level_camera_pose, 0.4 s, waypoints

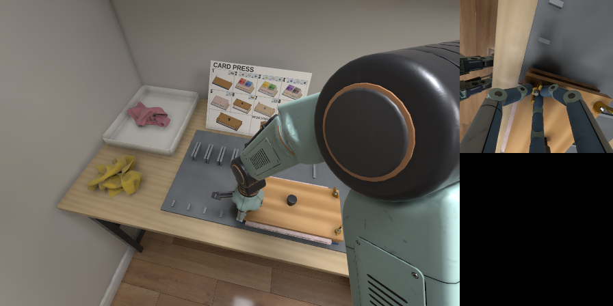R 51 661 281, 1 100 1, 43 -2 90, 9, tips 0 -15 146, 9 9 145, -6 7 146. Base. Camera 738, 0 79 61, 100 0 0
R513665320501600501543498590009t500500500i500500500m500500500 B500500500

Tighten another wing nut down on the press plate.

R511666320500600502578498562000t500516492i484487488m518486486
